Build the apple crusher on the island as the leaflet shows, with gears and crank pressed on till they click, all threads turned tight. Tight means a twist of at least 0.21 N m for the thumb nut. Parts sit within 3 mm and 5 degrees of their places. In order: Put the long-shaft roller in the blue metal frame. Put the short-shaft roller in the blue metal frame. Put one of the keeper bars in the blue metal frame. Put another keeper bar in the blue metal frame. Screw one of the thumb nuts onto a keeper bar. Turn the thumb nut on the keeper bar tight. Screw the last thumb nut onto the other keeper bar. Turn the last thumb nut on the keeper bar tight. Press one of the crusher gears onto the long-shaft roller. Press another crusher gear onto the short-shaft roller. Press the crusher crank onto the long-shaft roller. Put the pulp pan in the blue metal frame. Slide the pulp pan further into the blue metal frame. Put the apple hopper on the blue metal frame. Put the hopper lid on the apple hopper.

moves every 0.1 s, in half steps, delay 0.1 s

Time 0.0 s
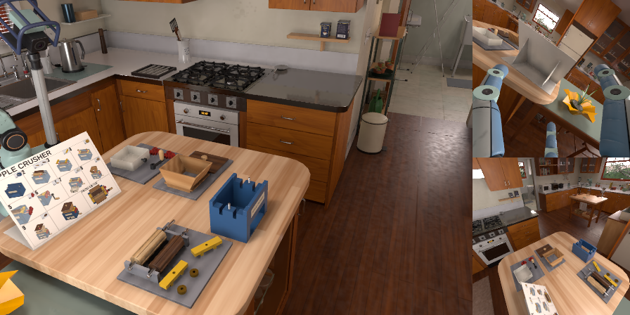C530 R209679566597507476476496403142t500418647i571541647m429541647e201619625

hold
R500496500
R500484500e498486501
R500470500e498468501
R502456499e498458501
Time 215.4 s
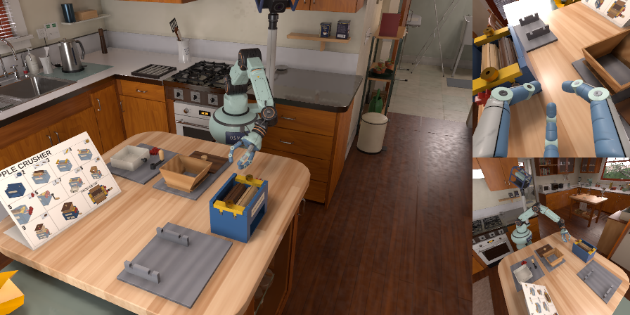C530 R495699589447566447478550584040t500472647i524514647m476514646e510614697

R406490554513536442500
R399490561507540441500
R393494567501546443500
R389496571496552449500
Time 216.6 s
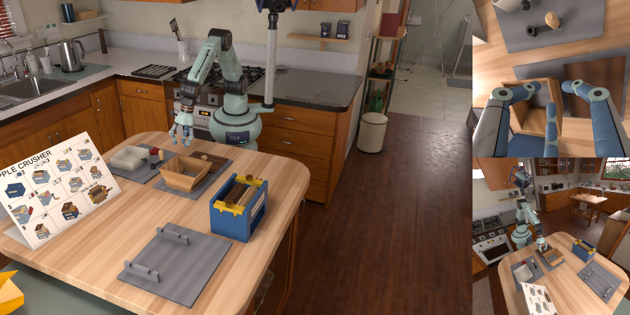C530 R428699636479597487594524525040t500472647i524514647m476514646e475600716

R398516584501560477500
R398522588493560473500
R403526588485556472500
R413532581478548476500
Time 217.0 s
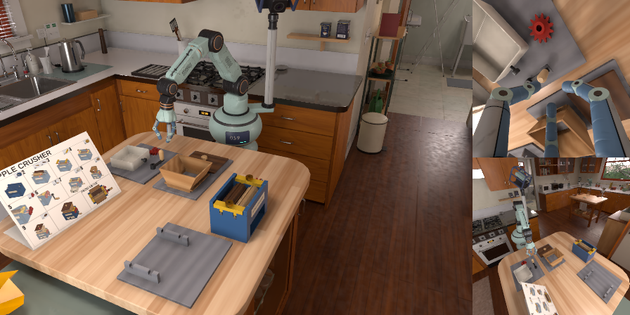C530 R407703655493599491598505480040t500472647i524514647m476514646e461601721

R428536568477540482500
R452536546483528490500
R474532526489516495500
R490520510494506499500
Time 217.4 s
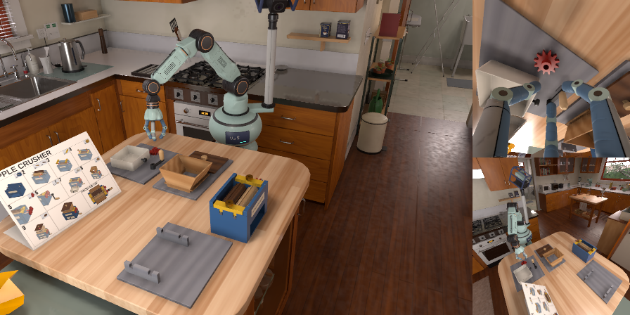C530 R394710668501597477589489456040t500472647i524514647m476514646e453603726

hold
hold
hold
hold
hold
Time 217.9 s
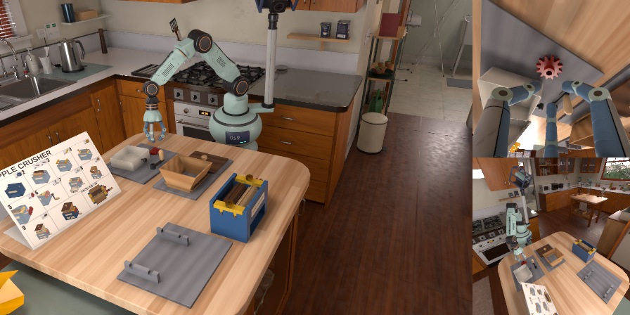C530 R393712668501597476589488455040t500472647i524514647m476514646e452603726

hold
R498518504
R494538509
R493546507502500499500
R495542506
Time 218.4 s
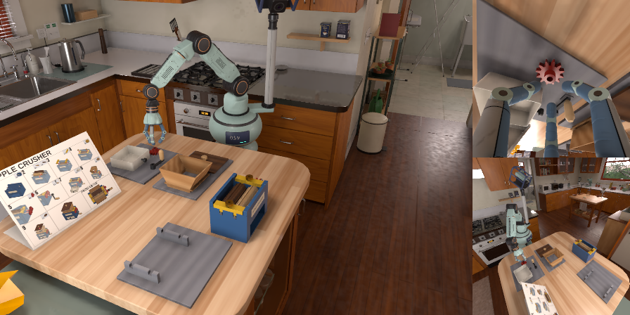C530 R392718669501597476588488455040t500472647i524514647m476514646e450605725

R498532504
R500524503
R500518500
R500514500
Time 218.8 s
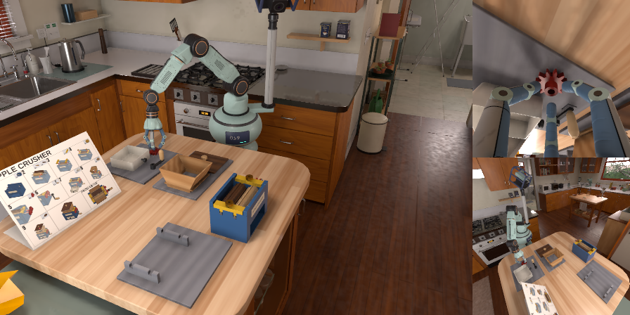C530 R392724670501597476588488455040t500472647i524514647m476514646e448608723

R500508500
R500504500
hold
hold
hold
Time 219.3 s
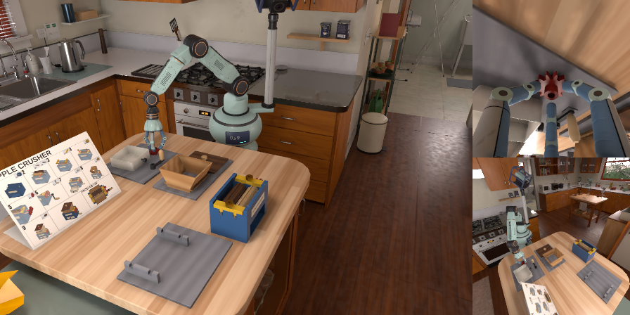C530 R392725670501597476588488455040t500472647i524514647m476514646e447608723

Rt500505500i496498500m504497500
hold
Rt500505500i496497500
Rt500505500i496497500m504497500
Rt500505500i496497500m504498500
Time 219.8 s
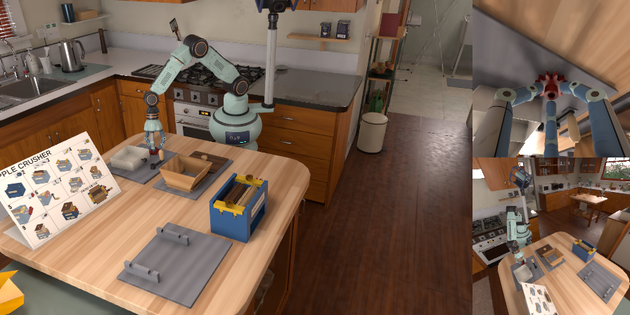C530 R392725670501597476588488455029t500478647i520511647m480511646e447608723

Rt500505500i496498500m504498500
Rt500505500i496498500m504498500
Rt500505500i496498500m504497500
Rt500500499i496498500m500500499
